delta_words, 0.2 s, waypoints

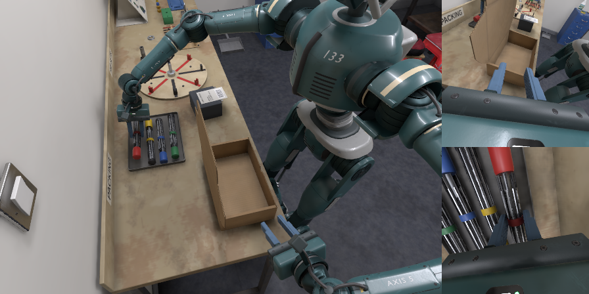R -340 801 733, -9 98 -20, -97 -13 -19, 29. L 112 635 284, -36 38 85, 92 -1 39, 34. Base. Camera 849, -2 77 64, 100 2 0

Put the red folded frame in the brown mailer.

R right 42 up 66 away 21 tipaway 1 ccw 3 tipright 4 close 7 L right 0 B501501500
